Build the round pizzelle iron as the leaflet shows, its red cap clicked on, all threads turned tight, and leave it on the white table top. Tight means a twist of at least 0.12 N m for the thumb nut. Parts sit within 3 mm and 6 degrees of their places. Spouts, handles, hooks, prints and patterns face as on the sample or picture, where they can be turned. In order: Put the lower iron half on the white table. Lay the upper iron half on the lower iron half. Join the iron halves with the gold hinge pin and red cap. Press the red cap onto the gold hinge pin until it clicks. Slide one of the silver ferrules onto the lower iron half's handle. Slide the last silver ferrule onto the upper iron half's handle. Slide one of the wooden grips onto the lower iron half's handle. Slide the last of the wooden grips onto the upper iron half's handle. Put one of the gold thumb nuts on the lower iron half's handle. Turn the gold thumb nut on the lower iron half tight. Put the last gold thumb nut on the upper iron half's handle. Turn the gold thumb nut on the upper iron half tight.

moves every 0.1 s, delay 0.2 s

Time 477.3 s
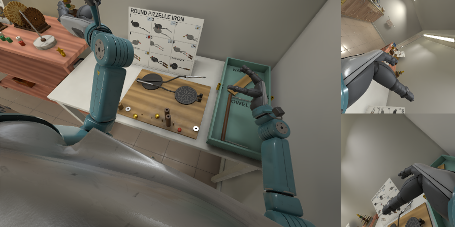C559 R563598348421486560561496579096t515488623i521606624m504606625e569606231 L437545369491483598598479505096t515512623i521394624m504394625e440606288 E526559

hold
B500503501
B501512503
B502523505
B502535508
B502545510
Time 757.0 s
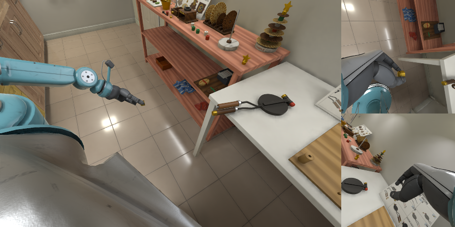C553 R631557303521587545536450579012t515528624i515567626m506544574e603583217 L469613353591534475515418444008t515469624i515437626m506455563e387538306 E538552

hold
hold
hold
hold
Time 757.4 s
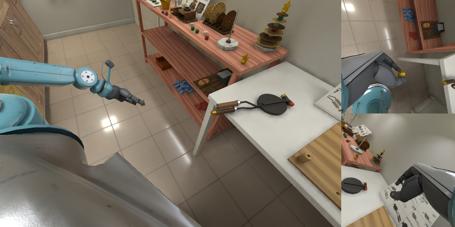C552 R631557303521587545536450579012t515528624i515567626m506544574e603583217 L469613353591534475515418444008t515469624i515437626m506455563e387538306 E538552

L502500500500501500500
L507499500500503500500
L513498499500506500500
L519497498499509500500
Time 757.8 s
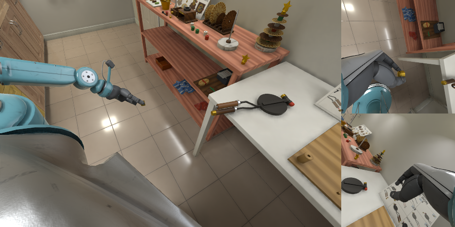C552 R631557303521587545536450579012t515528624i515567626m506544574e603583217 L469613353590534474515418444008t515469624i515437626m506455563e387538306 E538552

L525497497499511500500
L530498495499512500500
L533499494499513500500
L536499492499514500500
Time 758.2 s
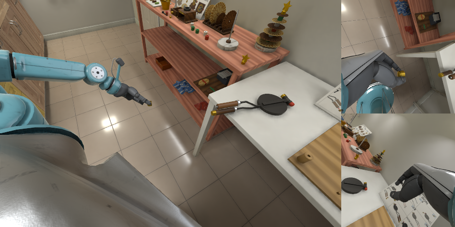C552 R631557303521587545536450579012t515528624i515567626m506544574e603583217 L478612351586534462507418444008t515469624i515437626m506455563e390539312 E538552

L539499489499513500500e524509523
L542500487499512500500e525516521
L544500485499512500500e524526517
L546499484499510499500e526531515
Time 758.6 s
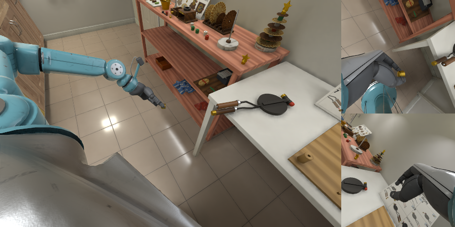C552 R631557303521587545536450579012t515528624i515567626m506544574e603583217 L493611347577533445496417444008t515469624i515437626m506455563e399541322 E538552

L548498485499508499500e528535512
L548495486499505500500t500491498i501510497e530537509
L544494487499501500500t500490497i502512496e529539504
L540493490499497500500t500492498i501509497e527539499
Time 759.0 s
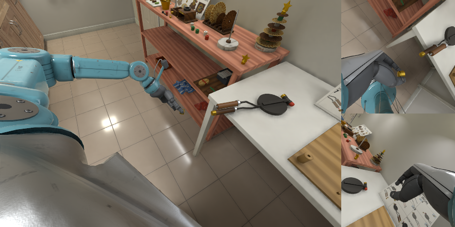C553 R631557303521587545536450579012t515528624i515567626m506544574e603583217 L513611340568532434488416447008t515469624i515437626m506455563e410554329 E538552

L535493495499494500500e526540494
L528494500499491500500i501508498e524539489
L521496504499488500500e520537484
L514498508499485499500t501491498i502510498e516534481
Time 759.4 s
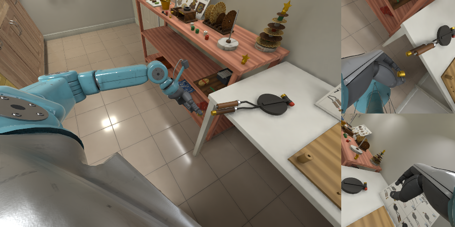C552 R631557303521587545536450579012t515528624i515567626m506544574e603583217 L529608336571531437491415448008t515469624i515437625m506455563e422571329 E538552

L507501511499484499500t501492498i502509498e512531480
L501503512499485500500e509527479
L497505512499486500500e506523480
L495506510499488500500e504518481
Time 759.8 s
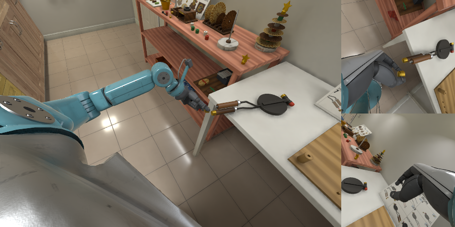C552 R631557303521587545536450579012t515528624i515567626m506544574e603583217 L535608341583530453502414449008t515469624i516437626m506455563e429585321 E538552

L495506508500490500500e502514484
L496504506500493500500e501509489
L497503503500496500500e500506494
hold
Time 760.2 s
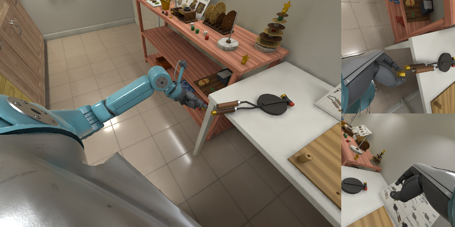C552 R631557303521587545536450579012t515528624i515567626m506544574e603583217 L533611346590529468511413451008t515469624i516437626m506455563e431594313 E538552

hold
hold
hold
hold
hold
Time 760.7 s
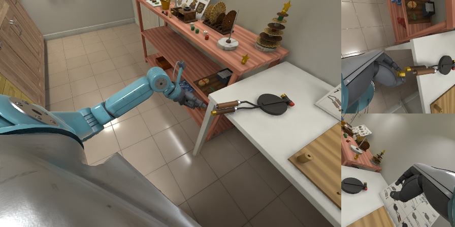C552 R631557303521587545536450579012t515528624i515567626m506544574e603583217 L532611346591529469511413451008t515469624i516437626m506455563e431595312 E538552

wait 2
L511504500500498501500
L520507501500496502500t502491498i501510497
L523506501
L518504502500498501500
L510502502
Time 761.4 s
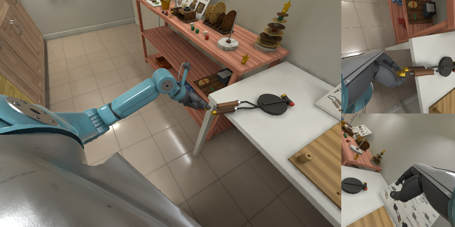C552 R631557303521587545536450579012t515528624i515567626m506544574e603583217 L538613346591531472514414452008t515469624i516437626m506455563e435596312 E538552

hold
hold
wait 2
L503500501500501499500
L506500502500502498500
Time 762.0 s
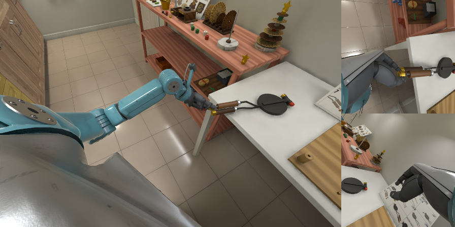C552 R631557303521587545536450579012t515528624i515567626m506544574e603583217 L541614347591531473516414452008t515469624i516437626m506455563e440597313 E538552

L506500502
L505500501
L505500501500501500500
L505500501
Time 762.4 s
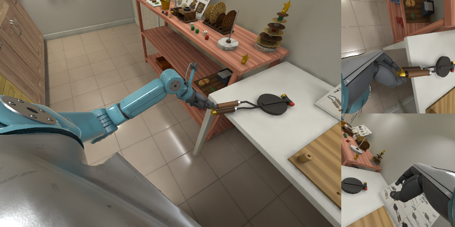C552 R631557303521587545536450579012t515528624i515567626m506544574e603583217 L544613348591530472513413452008t515469624i516437626m506455563e442597313 E538552

L505500501
L505500501
Lt501489497i501510497
L502501500t501487496i501512496
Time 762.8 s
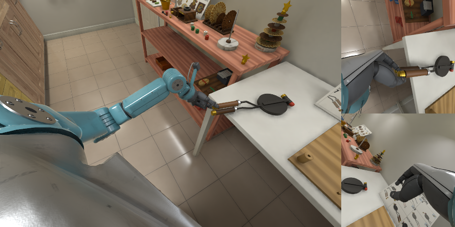C552 R631557303521587545536450579012t515528624i515567626m506544574e603583217 L546613348591530471513413452008t515469624i516437626m506455563e444597314 E538552

Lt502485496i502514496
Lt502483495i502516495
Lt503481494i503517494
Lt503480493i503519493
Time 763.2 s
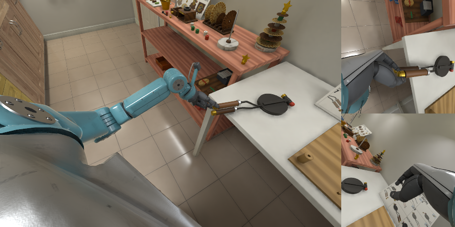C552 R631557303521587545536450579012t515528624i515567626m506544574e603583217 L546613348591530471513413451007t515469624i515438626m506455563e445597314 E538552

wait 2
L502500499516500503500t502481494i503518494
L502499498531500507500
L502498497537500508500
L502498497538500508500t502482494i503517494
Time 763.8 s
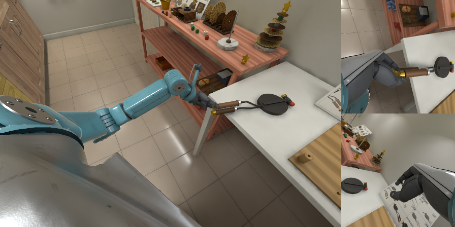C552 R631557303521587545536450579012t515528624i515567626m506544574e603583217 L546613348590537476515422439007t515469624i515438625m506455563e444597313 E538552

L502499497538500508500
L503499496538500508500
L503500496538500508500e500508486
L502500496539500508500e499507487
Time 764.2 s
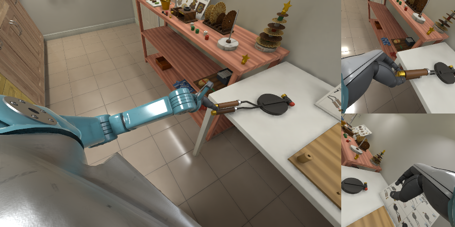C552 R631557303521587545536450579012t515528624i515567626m506544574e603583217 L546613348584554501522467408007t515468624i515438626m506455563e443599310 E538552

L502501496539501507500e500507487
L503502496538501508500e501507487
L502502496538500508500e502506490
L502502496538500508500e504504494
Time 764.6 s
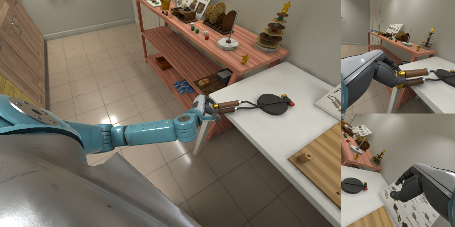C552 R631557303521587545536450579012t515528624i515567626m506544574e603583217 L546613348577554536522530407007t515468624i515437626m506455563e443603303 E538552

L502503497538501508500e505502498
L502503497538501508500
L502503498538501508500
L502503498536501507500
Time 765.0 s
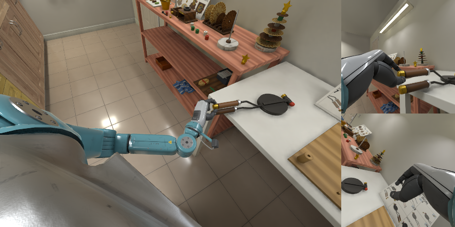C552 R631557303521587545536450579012t515528624i515567626m506544574e603583217 L546613348572539558516572432007t515468624i515437626m506455563e444604302 E538552

L501502498523501505500
L499501499
L496500499502500500500
L495500499t501486496i502515496
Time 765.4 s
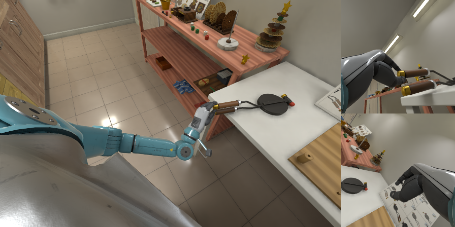C553 R631557303521587545536450579012t515528624i515567626m506544574e603583217 L546614347570519569509594466007t515468624i515437626m506455563e447604303 E538552

Lt500491497i501510497
Li501509498
L498500500t501490497i502511497
Lt501487496i502513496
Lt500486496i502515495
Lt500484495i502516495
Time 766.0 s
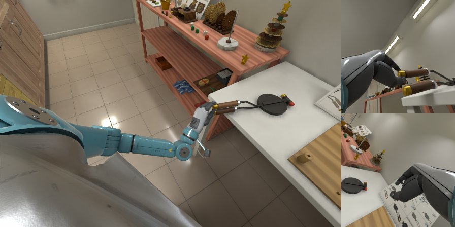C552 R631557303521587545536450579012t515528624i515567626m506544574e603583217 L545614347570518569509594467008t516469624i515437626m506455563e446603303 E538552

Lt501482494i503517494
hold
hold
L500500500t500483494
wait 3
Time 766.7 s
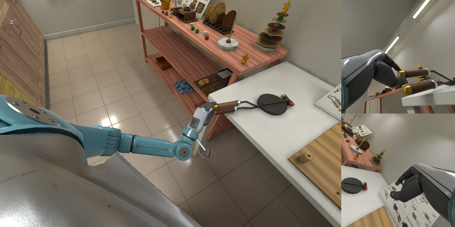C552 R631557303521587545536450579012t515528624i515567626m506544574e603583217 L545614347570518570509594467007t516468624i516437626m506455563e447603303 E538552

L500500500
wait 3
L499500500t500488496i501513496
L498499499499500500500t500497499i500504499
L500499498498500500500t500501500i500499500
L501498498493500499500t500501500i500498500
L501496500475499495500t500501500i500498500
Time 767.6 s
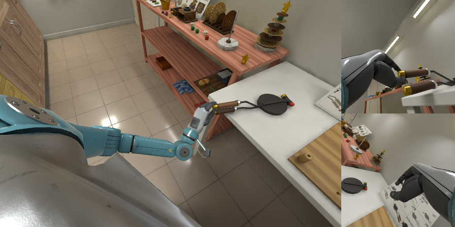C552 R631557303521587545536450579012t515528624i515567626m506544574e603583217 L545613347570518569509594466008t516470624i515437626m506455563e446604303 E538552

L500495503457498492500t500501500i500498500
L499495503448498489500t500505500i500494500m500500502e491503491
L499496504447500488500t501506500m500502504e495499500
L499499504447501488500t501506500m500502508e498496508
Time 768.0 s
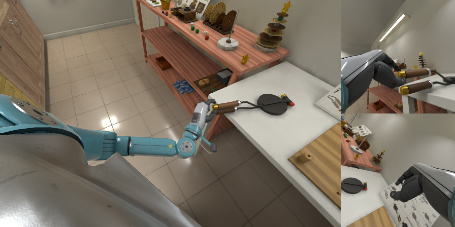C552 R631557303521587545536450579012t515528624i515567626m506544574e603583217 L545613347571541558517569430013t515473624i515434626m506455563e444605300 E538552

L499500504448501488500t501503500m500501507e500494514
L499501504448501489500t500499500m500500506e501491518
L499503504447501489500m500499503e501489519
L499503504446501488500m500500502e502488519
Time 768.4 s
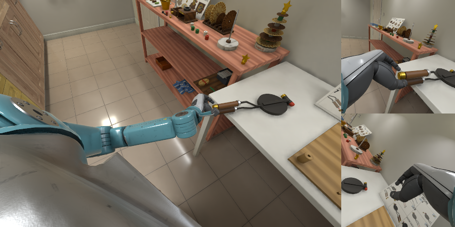C552 R631557303521587545536450579012t515528624i515567626m506544574e603583217 L545612348581556518523498403020t516479624i515429626m506457571e442604302 E538552

L499504503446500488500m500500502e504490516
L499505502446500488500m500500501
L500504501449501488500
L501501500467501492500
